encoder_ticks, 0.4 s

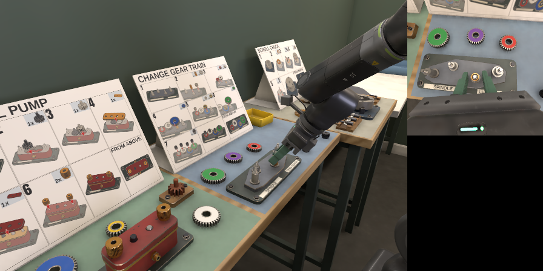R joints 15 16 111 40 30 114, 459 -85 50, 53 19 -83, 34 -94 0, 31. Torso joints 377. Camera 57 524 442, 69 -59 -42, -65 -76 -1
2219,2230,3309,2500,2390,3345,31,377

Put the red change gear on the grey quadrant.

2217,2224,3307,2490,2395,3357,34,377
